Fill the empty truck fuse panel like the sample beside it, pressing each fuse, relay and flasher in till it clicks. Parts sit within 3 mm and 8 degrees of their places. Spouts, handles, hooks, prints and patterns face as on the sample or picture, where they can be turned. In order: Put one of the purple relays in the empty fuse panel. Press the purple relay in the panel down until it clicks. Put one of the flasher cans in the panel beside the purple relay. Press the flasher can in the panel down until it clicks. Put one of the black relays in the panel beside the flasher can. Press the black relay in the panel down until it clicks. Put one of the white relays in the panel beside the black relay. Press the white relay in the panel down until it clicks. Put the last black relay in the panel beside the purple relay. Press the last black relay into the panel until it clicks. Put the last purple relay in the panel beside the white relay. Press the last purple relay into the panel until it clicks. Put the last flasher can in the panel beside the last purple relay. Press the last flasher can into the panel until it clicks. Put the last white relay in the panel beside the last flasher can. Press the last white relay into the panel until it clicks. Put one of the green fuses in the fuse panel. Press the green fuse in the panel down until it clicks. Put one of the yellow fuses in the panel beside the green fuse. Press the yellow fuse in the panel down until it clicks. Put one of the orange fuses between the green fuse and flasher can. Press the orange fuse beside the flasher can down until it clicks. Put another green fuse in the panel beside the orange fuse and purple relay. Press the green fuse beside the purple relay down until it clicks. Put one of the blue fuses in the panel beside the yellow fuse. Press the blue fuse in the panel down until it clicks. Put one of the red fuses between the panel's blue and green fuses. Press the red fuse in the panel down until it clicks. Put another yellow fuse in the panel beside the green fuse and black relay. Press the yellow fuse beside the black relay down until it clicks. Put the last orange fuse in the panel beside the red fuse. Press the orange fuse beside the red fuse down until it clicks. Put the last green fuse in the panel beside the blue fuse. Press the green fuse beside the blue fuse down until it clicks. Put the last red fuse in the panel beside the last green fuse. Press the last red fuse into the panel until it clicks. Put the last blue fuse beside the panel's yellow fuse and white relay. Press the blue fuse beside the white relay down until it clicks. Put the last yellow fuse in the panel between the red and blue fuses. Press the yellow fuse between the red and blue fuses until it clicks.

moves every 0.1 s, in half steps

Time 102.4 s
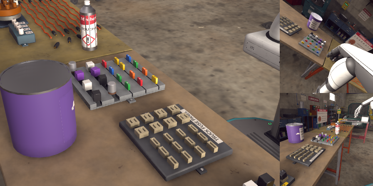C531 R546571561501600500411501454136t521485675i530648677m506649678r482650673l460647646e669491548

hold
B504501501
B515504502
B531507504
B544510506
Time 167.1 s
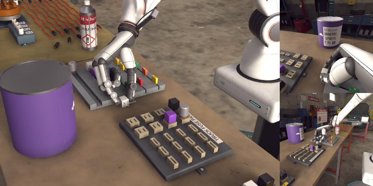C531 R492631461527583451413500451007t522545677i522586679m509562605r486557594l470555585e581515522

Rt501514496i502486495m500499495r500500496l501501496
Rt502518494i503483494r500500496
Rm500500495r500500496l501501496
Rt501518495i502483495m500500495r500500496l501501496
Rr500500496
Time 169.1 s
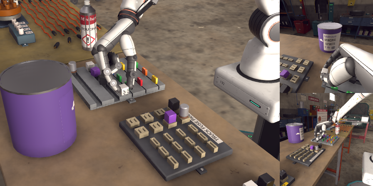C531 R492621461527583451413500451007t521546677i522586679m510564589r486561579l469559572e587513523

hold
hold
R502488501
R502478501
R503476499509500505500
R504482497518500509500
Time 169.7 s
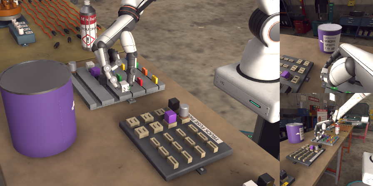C531 R492618461526584453413500451007t521546677i522586679m510564589r486561579l469559572e590512523

R509486496524500515500i501491497
R514488496527502517500t502511497i502489496
R516488495531502519500t502513496i502487496
R518488496533502519500t502515496i502486496
R522490496531502519500t502516495i502484495
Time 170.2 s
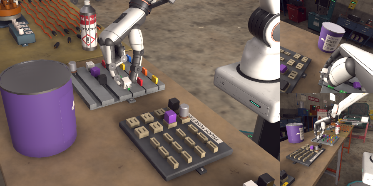C531 R495616461512596476412499453007t522547676i522585678m510564589r486561579l469559572e603510523

R524492497529500518500t502518495i503482494
R523494499527500517500
R523494499525502513500
R525496500523502512500
R525498500523500512500
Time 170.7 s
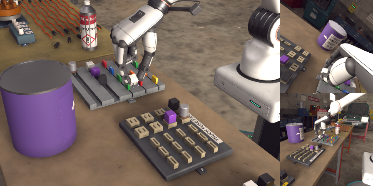C531 R500615462497600500412498453006t522547676i523585678m510564589r486561579l469559572e613509526

R527500501523500512500
R530500500525502513500
R534502500527502514500
R533502502528502515500
R533504502530502516500
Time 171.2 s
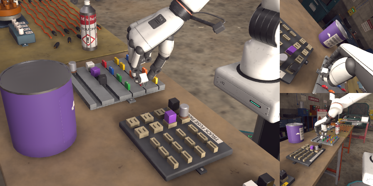C531 R508615463484596523412497453006t522547676i523585678m510564589r486561579l469559572e617509529

R534508500531502519500
R530510500532502517500
R527512501532502517500
R522514500532502517500
R521518500532502517500
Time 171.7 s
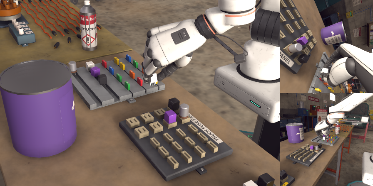C531 R515617464469581549412494453006t522547676i523585678m510564589r486561579l469559572e613509525

R517522498533502515500
R514522499533502515500
R512524499533502515500
R507528499528502515500
R503534499519502510500
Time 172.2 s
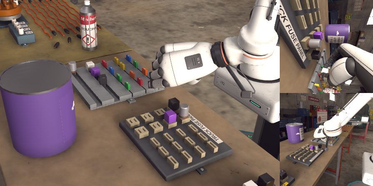C531 R518621464458559569412494453006t522547676i523585678m510564589r486561579l469559572e605511508

R502538501512502507500
R501534503
R501524503
R501512503t502516495i502483494
Rt501511497i501488496
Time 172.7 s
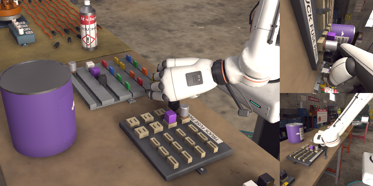C531 R518629464457553573412493453006t522547676i523585678m510564589r486561579l469559572e602514499

Rt501507498i501492498
hold
Rt501508498
hold
R498498504
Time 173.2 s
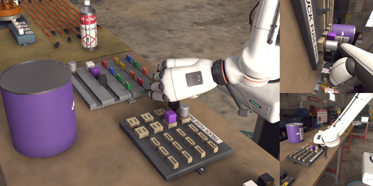C531 R518629464457554573412494453007t522546676i522586679m510564589r486561579l469559572e602514499

hold
hold
hold
R501502503
R499504502
R499506502
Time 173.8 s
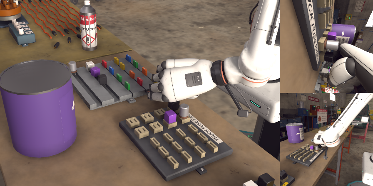C531 R518630465457554573412494453007t522546676i522586679m510564589r486561579l469559572e601514499

R500504500
R502502501
hold
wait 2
R499500502
R499502502
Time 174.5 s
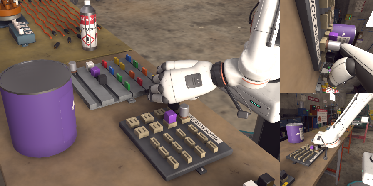C531 R518630464457554573412494453007t522546676i522586679m510564589r486561579l469559572e601515498

hold
R501500503
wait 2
R499500502
R499502502
hold
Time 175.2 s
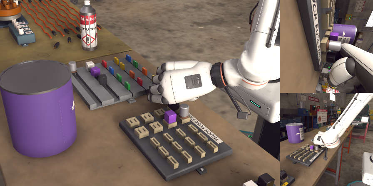C531 R518631465457554573412494453007t522546676i522586679m510564589r486561579l469559572e601515497

hold
Rt502507498i501493498
Rt500502499i500498499
Rt500499500i500501500
R501500503t500499500i500501500
Rt500498500i500502500
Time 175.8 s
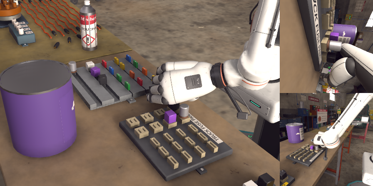C531 R518631465457554573412494453009t521545676i522588679m510564589r486561579l469559572e601515497

Rt501497500i500502500
Rt500494500i499506499m500499502r500499502l500499502
Rt500494500i499507499m499501505
Ri499505500m499499507r500497508l501497507
Rm500498511r500498505l501499504
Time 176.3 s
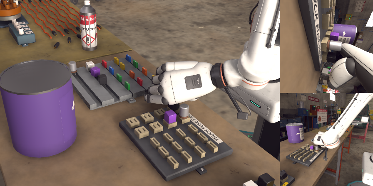C531 R518631465457554573412494453020t521538676i521595678m509564594r486559583l469558576e601515497

Rl501498507
Rm500502505r500498505l501499506
Rm499500503
Rm499500503r500499504
Rr500500503
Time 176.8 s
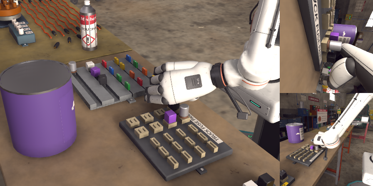C531 R518631465457554573412494453020t521538676i521596678m509562604r486556591l470556584e601515497

Rm500500502r500501502
R501490503r500501502
R501478503
R501464503
R499456502498500499500
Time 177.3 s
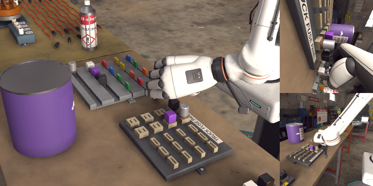C531 R518626465457554573412494453020t521538676i521596678m509562605r486557594l470556584e602514500

R498456504490498493500
R499462506481498488500
R497470510474500484500
R496476512469500481500
R494480511467498481500i500499499m499500500
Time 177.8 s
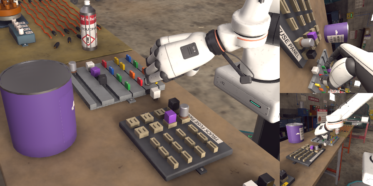C531 R517619465464571561412496453020t521538676i521596678m509562605r486557594l470556584e609510517

R496484512469498481500
R496486512469498481500
R493486512469498481500i500501500
R493488512467498481500
R495492513469498481500i500501500
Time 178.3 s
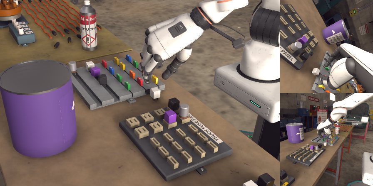C531 R517617467480592534412499452019t521538676i522595678m508562605r486557594l470556584e619509532

R495492513468498483500
R495494513469498481500i501500500m499500500
R494494511473498483500
R494496511476498485500
R495496509478500486500m499500500
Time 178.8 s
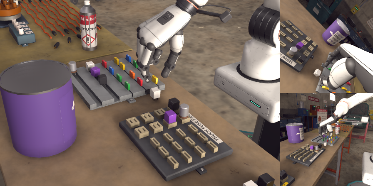C531 R516616468495599510413500451019t521538676i524595678m507562605r486557594l470556584e626510534

R496498507479500489500
R497500505486500493500
R500500504493500496500
Ri500500501
hold
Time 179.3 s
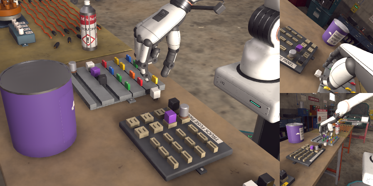C531 R516616469499600501413500451019t521538676i524595678m507562605r486557594l470556584e627510533

Ri501500500
Rm499500500
Ri501500500
R500500500
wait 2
Ri502500500m498500500
Rt500495501i501507501m498500503
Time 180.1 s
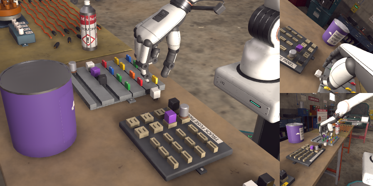C531 R516616468499600501413500451020t521538676i527595679m505562605r486557594l470556584e627510533

Rt500480503i502524503m498501523
Rt500465502i505534502m499532558
Rt501460499i508541497m503569564
Rt501472498i507527496m500575543
Rt500481497i504516497m499552512
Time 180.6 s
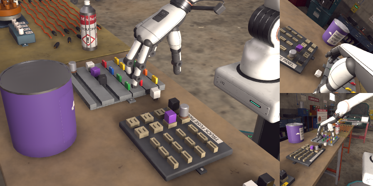C531 R516616468499600501413500451128t522490677i537647678m506633679r486557594l470556584e627510533

Rt500491498i500504499m500525500
Rm501511499
Ri499500500
Rt500505501i499498501m501498500
R502500501t500511501i499492501m501491500
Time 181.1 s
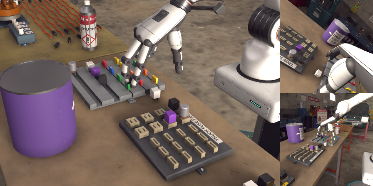C531 R516616468499600501413500451136t522488676i535646678m507647678r486557594l470556584e627510533

R500502500t500514501i499487501m501488500
R500504500500502500500t499513500i499489500m501488500
R500504500t499512500i499490500m501488500
R502504501t500512500i499490500m501488500
R502502501500502500500t500514500i500490500m501488500
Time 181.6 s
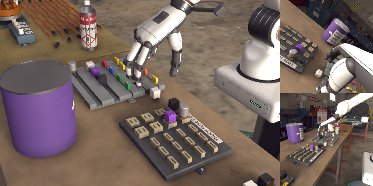C531 R516617468500600501412500452096t521510677i534627679m509627678r486557594l470556584e626510533

R500502500t500512500i500490500m500488500
R500502500t500510500i500490500m500488500
R500504500501502498500t500509500i500490500m500488500
R500504500t500509500i500489500m500488500
R500504500t500509500i500488500m500488500
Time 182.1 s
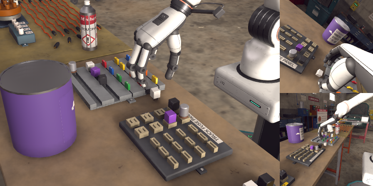C531 R516618468500600502412501453061t521526677i534610679m509607678r486557594l470556584e625510532

Rt500509500i500487500m500488500
R502502501500502500500t500509500i500486500m500488500
R502504501t500509500i500493500m500494500
R500504500500502500500t500503500i500495500m500496500
R500502500t500504500
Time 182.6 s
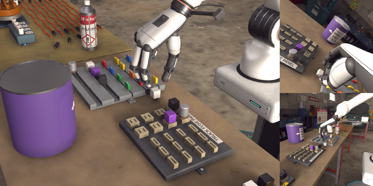C531 R516619468501600502411501455035t521537677i534594679m509594678r486557594l470556584e625510532

R500502500t500502499i500496499m500497499r500500499
R500504500500502500500t500501500i500499500m500500499r499500500
R500504500t500501500m500501500
R502504501i500501500
hold
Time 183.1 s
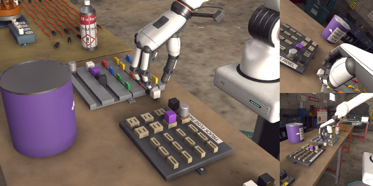C531 R516621468501600502411501455032t521540677i534593678m509593678r485557594l470556584e624510532

R500502500500502500500
R500504500
R500504500500502500500
R502504501
hold
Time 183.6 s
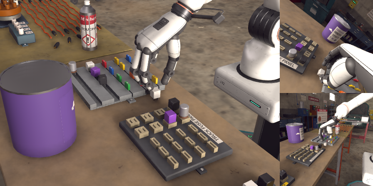C531 R517622468501600502410501457032t521540677i534593678m509593678r485557594l470556584e624510532

R500502500500502500500
R500504500
hold
R500504500500502500500
R500502500
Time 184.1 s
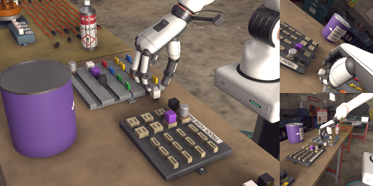C531 R517623467501600502409501458032t521540677i534593678m509593678r485557594l470556584e623510532

R500502500
hold
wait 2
R501506503
R501514503
R499516502
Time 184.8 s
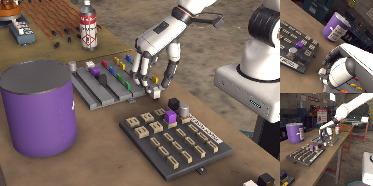C531 R517625467501600502409501458032t521540677i534593678m509593678r485557594l470556584e622509531

R500514500501498498500t500503500i500497500m500497500
R502512501t500505500i500495500m500495500
R499508502t500505500i500495500m500495500
Rt500504500i500494500m500495500
Rt500504500i500495500m500495500
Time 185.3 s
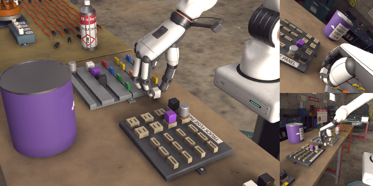C531 R517627467502600502410502457021t522545677i534587678m509588678r485557594l470556584e620509530

R502500501t499500500i500499500m500499500
R502500501t501511497i499496498m500496498r500500498l500500499
Rt502520494i498492497m500492496r500500496l501500496
Rt502523492i498490496m499490495r500500496
Rt502522493i498488497m499489496r500500496l501501496
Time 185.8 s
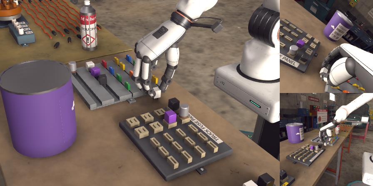C531 R517627467501600502410502457017t522548676i534586678m509586678r486557590l470556581e620509530

R500496500i498488496m499489496r500501496l501501496
R500482500t502522493i498487496r500501496
R500462500t501521493i498488496r500501496l500501497
R502438496t501520493r500501496l500501497
R503422486498498499500t501519494i498489497m500491496r500501496l500501497
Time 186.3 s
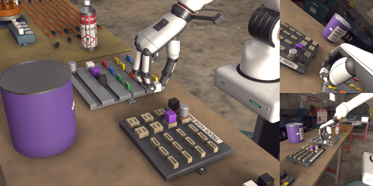C531 R517620467501600502410502457017t522548676i534586678m508586678r486558584l469558576e624510532

R505434455498494499500i498490497r500501497l500501497
R507458422500492500500t501518494r500502498
R507486404500490500500r499502498
R509504405499490502500t501517495l500501499
R508526425497492501500m500492497r499502499
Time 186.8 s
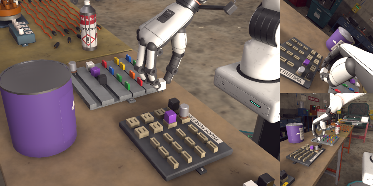C531 R518611448500600502413501451017t522547676i533586678m509586678r486560580l469559572e618509530

R506540451497494501500
R503542477
R501532494
R502518501
R501504503498500499500
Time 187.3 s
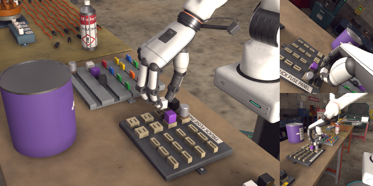C531 R519619441500600502414501449017t522547676i533586678m509586678r485561580l468560572e613509525

hold
hold
R497500501500498500500t501516495i499491497
R496500500500496500500
R497504501
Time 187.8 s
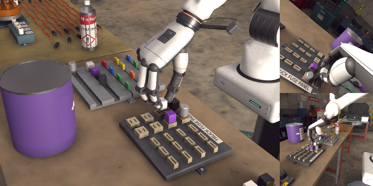C531 R519619440500600502415501447017t522547676i534585678m509586678r485561580l468560572e612509525

R500506500
R502508501
R501506503
R501506503
hold
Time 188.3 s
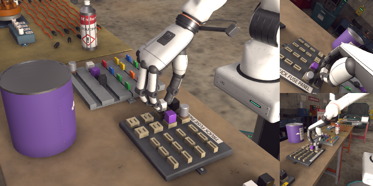C531 R519621440500600501415501447017t522547676i534585678m509586678r485561580l468560572e612509524

hold
R502510501
R502514501501498498500t500513497i499493498m499494498
Rt500504499i500498499m500498499
Rt500499500i500501500m500501500
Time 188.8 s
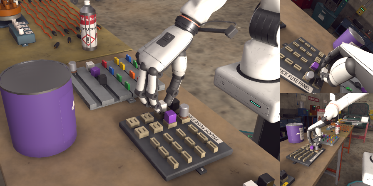C531 R519622440501600502415502447018t522547676i535586678m509586678r485561580l468560572e611509524

R503504504t500498500m500501500
R503502504t500497500i500501500m500502500
R501500503t500496501i500502500m500502500
R501496503t500496501
R503486504t499495501
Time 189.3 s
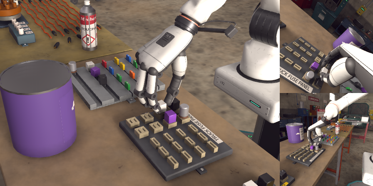C531 R519621440501600502415502447021t523547676i535589678m509589678r485561580l468560572e611509524

R502474501
R495468497499502502500t499495501
R485472494499504502500t499500500r501499502l500499502
R477482492500506500500t500501500i499500500r501500505l500497507
R472494490499508502500r501498505l500498505
